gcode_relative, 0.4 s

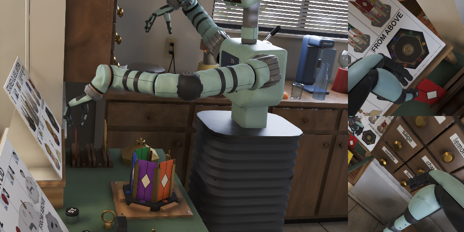R 346 -227 448, 0 0 -100, 100 0 0, 81, tips 13 -10 103, 18 89 104, 3 90 105. L 686 129 151, 0 0 -100, -100 7 0, 17, tips 13 -25 104, 18 -55 106, 3 -54 105. Base. Camera 745 1551 649, -26 -92 -30, -96 24 11

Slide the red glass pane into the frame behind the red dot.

T2 G91 G1 X-0.2 Y0.4 Z-30.9 A-0.4 B0.1 C0.1 S17.2
